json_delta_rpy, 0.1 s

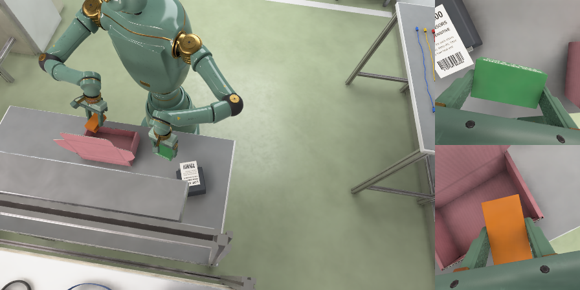R 473 -49 141, 40 1 -91, 1 -100 0, 49. L 461 310 153, 15 0 -99, 0 -100 0, 89. Base. Camera 827 691 1272, -40 -15 -91, -43 90 4

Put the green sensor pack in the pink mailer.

{"right": {"position": {"x": -0.1, "y": -0.4, "z": 0.0}, "grip": 0.34}, "left": {"grip": 0.71}, "base": {"forward": 0.9, "left": -25.9, "turn_left": 3.2}}
